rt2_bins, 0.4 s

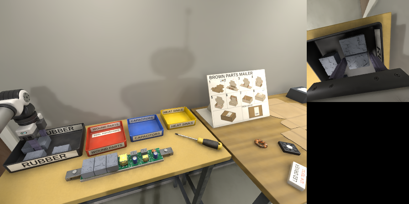R 778 380 877, 0 -1 -100, 100 10 0, 67. Base. Camera 258 -19 1339, 84 -18 -51, -21 -98 0

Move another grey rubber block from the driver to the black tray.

0 112 98 166 128 128 128 86 128 128 128
